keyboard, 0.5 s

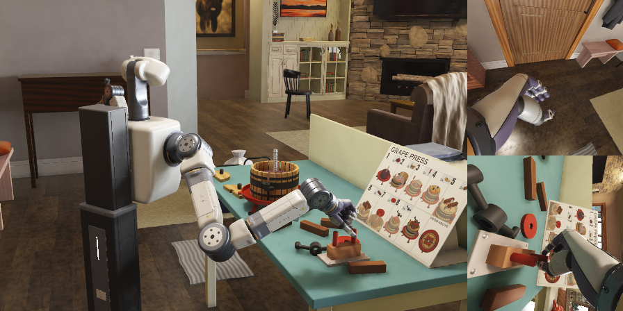R 377 625 1446, 65 75 -15, 22 0 98, 4, tips 15 34 125, 15 62 126, 6 43 74, -10 40 66, -22 39 60. L -668 451 2442, -1 73 69, 94 -23 25, 27, tips 15 -26 125, 21 -67 125, 4 -67 125, -12 -68 121, -27 -70 109. Base. Camera 714, 0 25 97, 100 0 0

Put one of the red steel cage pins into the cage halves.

R> r21 x4 thumb 2 12 -5 index 3 -13 -5 middle 0 0 -4 ring 0 0 -4 little 1 0 -4
